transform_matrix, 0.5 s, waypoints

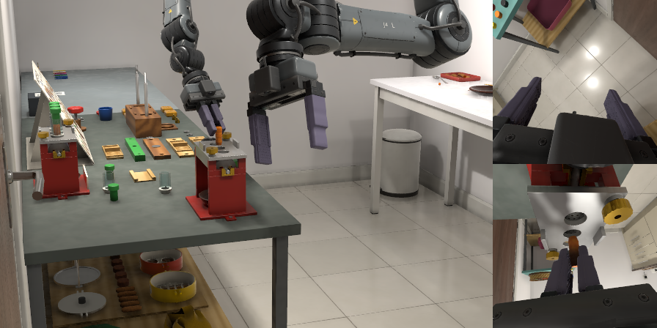R 258 -177 196, 2 71 -71, -100 2 0, 14. L 527 493 328, 18 44 -88, 29 -88 -37, 94. Base. Camera 1136 1326 593, -52 -81 -27, -84 54 0
right matrix: -0.015 -1.000 0.019 0.258 -0.708 0.024 0.706 -0.177 -0.706 -0.003 -0.708 0.196; gripper: 0.014
left matrix: 0.939 0.294 0.178 0.527 0.193 -0.879 0.436 0.493 0.285 -0.375 -0.882 0.328; gripper: 0.094
base: 0.000 0.000 0.000

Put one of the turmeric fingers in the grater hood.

right matrix: -0.020 -1.000 0.015 0.258 -0.705 0.025 0.709 -0.177 -0.709 0.004 -0.705 0.183; gripper: 0.010
left matrix: 0.939 0.294 0.178 0.527 0.193 -0.879 0.436 0.493 0.285 -0.375 -0.882 0.329
